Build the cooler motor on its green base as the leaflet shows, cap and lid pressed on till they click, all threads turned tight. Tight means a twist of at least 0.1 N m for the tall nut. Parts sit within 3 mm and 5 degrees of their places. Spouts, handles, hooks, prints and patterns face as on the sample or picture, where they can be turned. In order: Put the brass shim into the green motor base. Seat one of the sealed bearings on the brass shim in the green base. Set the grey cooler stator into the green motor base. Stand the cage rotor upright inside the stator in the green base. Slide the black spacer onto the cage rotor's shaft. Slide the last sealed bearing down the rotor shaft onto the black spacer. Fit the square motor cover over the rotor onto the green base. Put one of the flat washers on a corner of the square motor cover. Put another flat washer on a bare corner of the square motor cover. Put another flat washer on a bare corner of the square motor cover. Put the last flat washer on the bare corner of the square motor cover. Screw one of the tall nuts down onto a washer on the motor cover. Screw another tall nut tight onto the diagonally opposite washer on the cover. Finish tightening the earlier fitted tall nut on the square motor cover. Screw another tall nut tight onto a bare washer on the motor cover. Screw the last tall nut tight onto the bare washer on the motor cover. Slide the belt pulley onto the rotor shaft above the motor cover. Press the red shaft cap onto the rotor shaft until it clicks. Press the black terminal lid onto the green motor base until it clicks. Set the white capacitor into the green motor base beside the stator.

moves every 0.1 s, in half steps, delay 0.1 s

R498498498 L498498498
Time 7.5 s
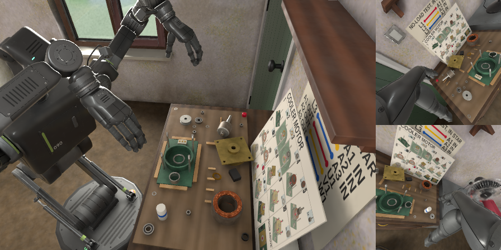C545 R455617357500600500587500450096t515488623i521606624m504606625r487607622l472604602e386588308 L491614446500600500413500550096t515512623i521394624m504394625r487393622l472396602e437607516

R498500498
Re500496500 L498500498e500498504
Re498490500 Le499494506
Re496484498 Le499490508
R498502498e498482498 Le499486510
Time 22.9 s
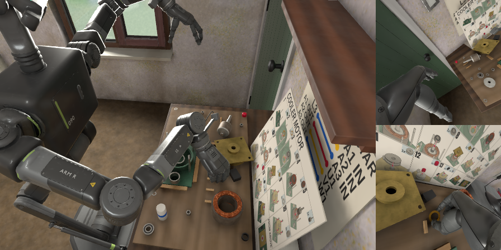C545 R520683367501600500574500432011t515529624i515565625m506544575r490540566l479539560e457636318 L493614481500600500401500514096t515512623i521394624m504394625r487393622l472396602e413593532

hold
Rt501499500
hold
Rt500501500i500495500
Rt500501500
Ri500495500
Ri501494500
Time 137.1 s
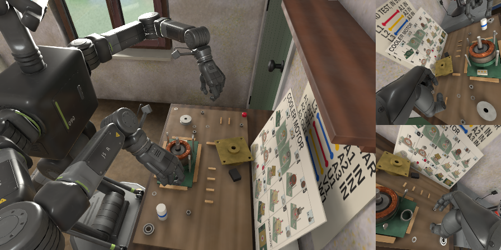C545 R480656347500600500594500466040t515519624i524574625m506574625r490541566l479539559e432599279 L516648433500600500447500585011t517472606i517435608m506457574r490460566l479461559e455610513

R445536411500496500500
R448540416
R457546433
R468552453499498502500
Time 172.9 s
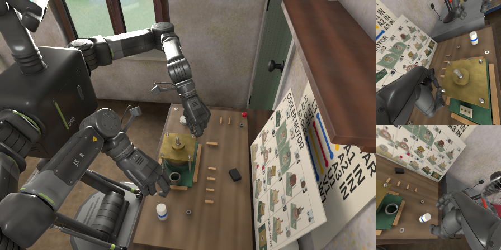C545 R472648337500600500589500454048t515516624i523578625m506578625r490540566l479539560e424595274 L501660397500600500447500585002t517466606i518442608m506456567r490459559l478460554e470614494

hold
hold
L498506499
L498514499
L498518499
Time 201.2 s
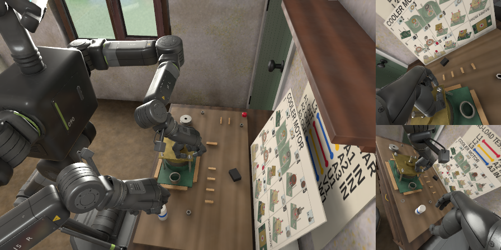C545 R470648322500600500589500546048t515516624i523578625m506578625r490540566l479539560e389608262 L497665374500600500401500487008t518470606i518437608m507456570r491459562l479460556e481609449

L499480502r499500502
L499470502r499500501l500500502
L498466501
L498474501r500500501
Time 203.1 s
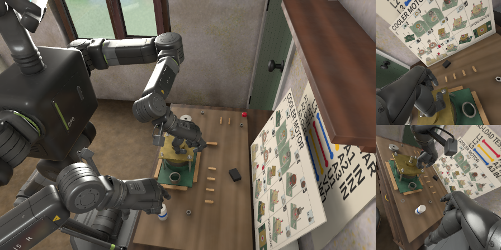C545 R470648322500600500589500546072t515488623i515605624m506544575r490540566l479539560e389608262 L497659374500600500401500487009t517470606i518436608m506457574r490460566l478461559e480606450

R503484505500508500500t500512501i500489502 L501458523500502500500
R509486511498514499500t500510499i500488501 L509456555500504500500
R518498518498518499500t500509495i500494499e528484504 L514466586500506500500e494478590
R527516529500520500500t500511488 L519474606500508500500e487482609
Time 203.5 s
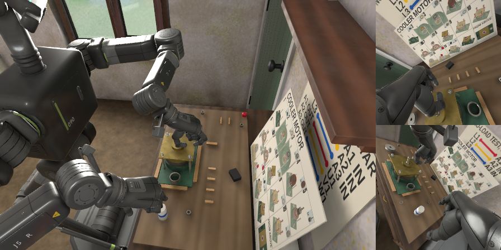C545 R471647323500600500591500541053t515501624i515593627m506544575r490540566l479539560e391607262 L498653378500600500401500488009t517470606i518436608m506457574r490460566l478461559e480604455

R534532533500522500500t501512484i500495491 L517480611500510500500e479490615
R535544535500524500500t501509487i500490484 L517482611500508500500e471498619
R532544534500526500500t501510492i501490483 L516484609500508500500e463500610
R523540534500524500500t501510497i501491489 L516482607500508500500e455504610
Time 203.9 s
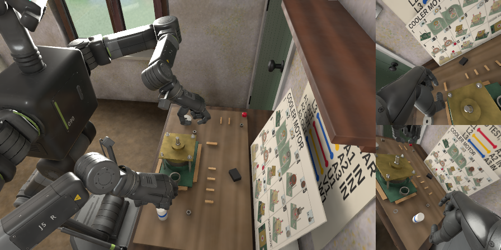C545 R477651328500600500596500529036t516514611i515585622m506544575r490540566l479539560e401604264 L501649397500600500400500494009t517470606i518436608m506457574r490460566l478461559e476601478

R515538536498524499500t501512499i501490496 L518482609500508500500e446502607
R501540538499524498500i501490500 L517484611500508500500
R491538539499524498500t500502500i500497500 L517482611500508500500
R477540537500524500500t500499499i501497498m500500498r500501499l500500499 L516486609500508500500
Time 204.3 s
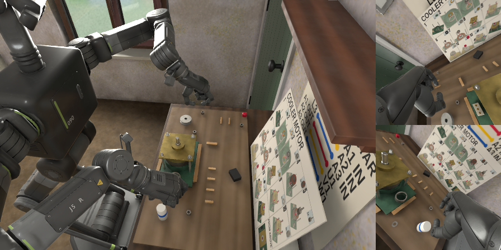C545 R481661336500600500599500511015t517527607i517571608m506544575r490540566l479539560e413604267 L506646421500600500400500500009t517470606i518436608m506457574r490460566l478461559e466602499

R468536538500524500500t499492500i500497500m500500499r499500500l500500499 L516482607500508500500
R462536539500526500500t500499500i500495500m500499500l501500500 L516488607500508500500
R458536538500524500500t500503500i500496501m500500501r500500501 L516496601500508500500
R458538538500524500500t501504500 L512518574
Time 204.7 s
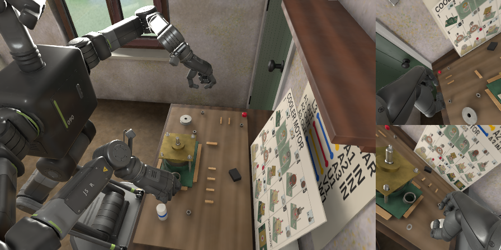C545 R477668342500600500600500496017t517524606i517568607m506544573r490540566l479539559e422607271 L509643440500600500400500505009t517470606i518436608m506457574r490460566l478461559e451605516

R460536536500524500500t501503500 L507534542
R467536528500522500500t501506498i502492497m500500499r500500498l500500499 L502530515502502501500
R476536518500518500500t500501500i500499500m500500501r499500500l499500500
R487530509500514500500t500502499i500498499m500500499
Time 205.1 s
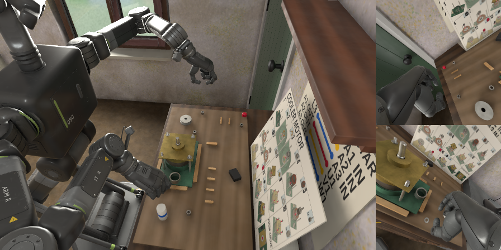C545 R468676351500600501597500478010t518529606i518563608m506544574r490540566l479539560e433613278 L511648453500600500400500508009t517470606i518436608m506457574r490460566l478461559e444608522

R493524502500510500500t500498501i499504501m500500501r500500501e520512516
R498514499500506500500l501500500e513506512 Le498496499
R498508499l501500500
hold
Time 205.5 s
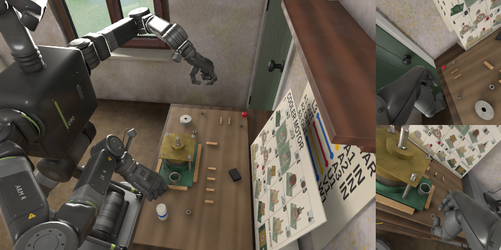C545 R466682352500600500596500470009t518530606i518564607m506543574r490540566l478539560e437617282 L511649453499600500400499509009t517470606i518436608m506457574r490460566l478461559e444608522

hold
R498500499
R498500499500502500500
hold
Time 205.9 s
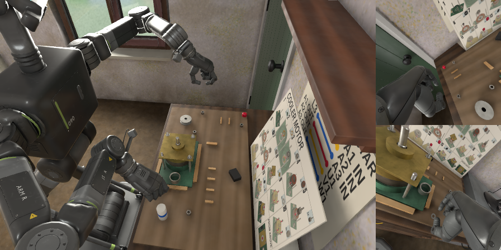C545 R466682352500600501595500470010t518529606i518564607m506543575r490540566l479539560e437617282 L511648453500600500400500509009t517470606i518436608m506457574r490460566l478461559e444607522

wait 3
R499498498 L499498498
L499498496
hold
R499500498
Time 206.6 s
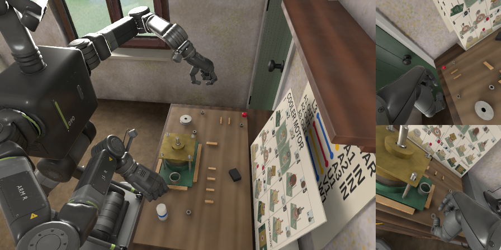C545 R466682352500600501595500469010t518529606i518564607m506543575r490540566l479539560e437617282 L511648453500600500400500509009t517470606i518436608m506457574r490460566l478461559e444607522

hold
hold
R498510499
R498522501
R498528501
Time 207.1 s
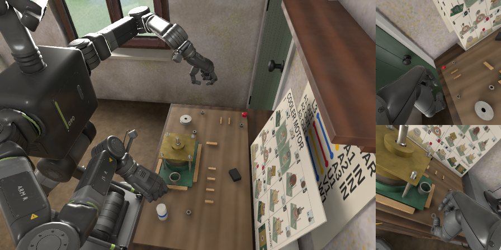C545 R466683352500600501595500469010t518529606i518564607m506543575r490540566l479539560e437618282 L511648453500600500400500509009t517470606i518436608m506457574r490460566l478461559e444607522

R498526501
R500516500
R498506499
hold
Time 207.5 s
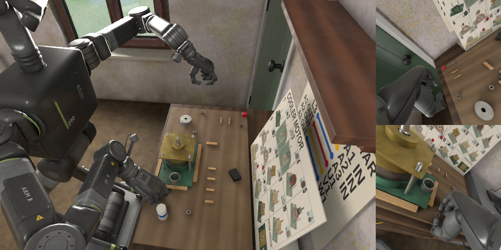C545 R466688352500600501595500469010t518529606i518564607m506543575r490540566l479539560e437621282 L511648453500600500400500509009t517470606i518436608m506457574r490460566l478461559e444607522

hold
Rt500503500i500498501
Rt500505500i500496501
hold
Ri501495500
Rt500502500i501495500
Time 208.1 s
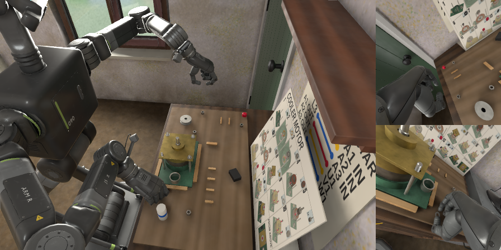C545 R467688352500600501595500469005t518533606i518562608m506543574r490540566l479539560e437621282 L511648453500600500400500509009t517470606i518436608m506457574r490460566l478461559e444607522

Ri501495500
Rt500502500i500495500
Rt500499499i500499499
Rt500501498i500497498m500500498r500500498l500500498
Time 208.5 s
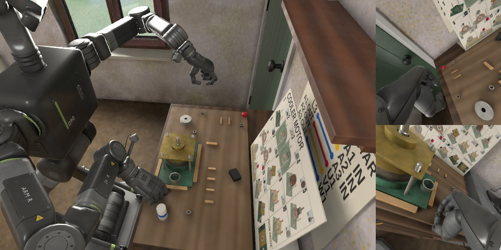C545 R467688352500600501595500469002t518534607i519559608m506543574r490540566l479539560e437621282 L511648453500600500400500509009t517470606i518436608m506457574r490460566l478461559e444607522

Rt501503498i501496498m500500497r500500497l501500497
Ri501497499m500500497
Ri501496499m500500497r500500497l501501497
Rt500504498m500500497r500500497
